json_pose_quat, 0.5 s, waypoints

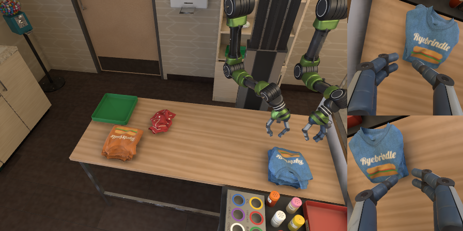R 488 51 192, 34 0 -94, -17 -98 -6, 26, tips 0 -22 145, 12 20 146, -12 20 147. L 489 228 193, 34 0 -94, 15 -99 6, 26, tips 0 22 146, 12 -21 147, -12 -21 147. Base. Camera 1345 -262 1190, -66 -18 -73, -21 98 -6
{"right": {"position": [0.488, 0.051, 0.192], "rotation": [0.015, -0.981, 0.090, -0.173], "gripper": 0.026, "thumb": [0.000, -0.022, 0.145], "index": [0.012, 0.020, 0.146], "middle": [-0.012, 0.020, 0.147]}, "left": {"position": [0.489, 0.228, 0.193], "rotation": [0.017, 0.981, 0.081, 0.174], "gripper": 0.026, "thumb": [0.000, 0.022, 0.146], "index": [0.012, -0.021, 0.147], "middle": [-0.012, -0.021, 0.147]}, "base": [0.000, 0.000, 0.000]}

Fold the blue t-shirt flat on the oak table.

{"right": {"position": [0.648, 0.066, 0.134], "rotation": [0.003, -0.996, 0.091, -0.018], "thumb": [0.000, -0.021, 0.145], "middle": [-0.012, 0.021, 0.147]}, "left": {"position": [0.648, 0.223, 0.134], "rotation": [0.002, 0.997, 0.082, 0.016], "gripper": 0.025, "thumb": [0.000, 0.021, 0.146], "index": [0.012, -0.020, 0.147], "middle": [-0.012, -0.020, 0.147]}}
